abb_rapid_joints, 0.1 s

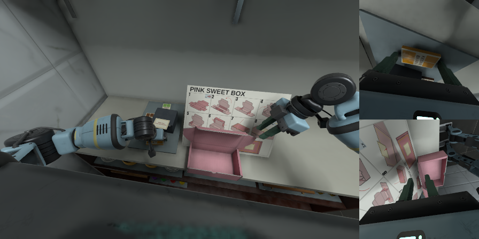R joints 66 52 -42 110 88 -98 -40, 436 -249 1039, 0 34 -94, -100 1 0, 30. L joints 65 43 -78 114 38 -83 79, 448 190 865, 37 5 -93, -15 99 -1, 104. Torso joints 497. Base. Head 9 49. Camera 119 12 1418, 65 10 -75, 15 -99 0
T_ROB_R: MoveAbsJ [65.7,52.1,-42.1,109.8,87.7,-97.9,-40.3], vmax, fine, tool0;
T_ROB_R: g_MoveTo 30.3;
T_ROB_L: MoveAbsJ [65.1,42.7,-77.6,114.1,38.1,-83.4,79.2], vmax, fine, tool0;
T_ROB_L: g_MoveTo 103.6;
Set_torso [496.5];
Set_base [0.0,0.0,0.0];
Set_head [8.7,48.7];

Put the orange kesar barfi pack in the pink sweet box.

T_ROB_L: g_MoveTo 102.0;
Set_base [-0.1,-0.1,0.0];
